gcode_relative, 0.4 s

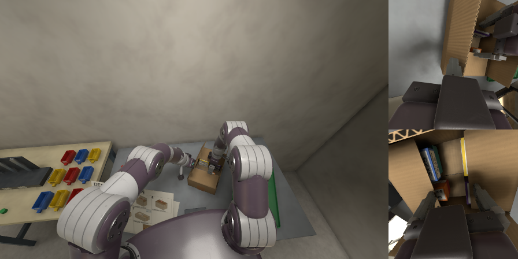R 447 -260 102, -2 14 -99, 79 -60 -10, 94. L 447 -122 173, 17 -38 -91, -60 -77 21, 0. Base. Camera 20 -21 961, 66 -18 -73, -26 -97 0

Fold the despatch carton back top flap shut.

T1 G91 G1 X0.0 Y0.4 Z0.1
T2 G91 G1 X-16.1 Y-22.1 Z-21.7 A0.0 B0.0 C0.0 S0.4
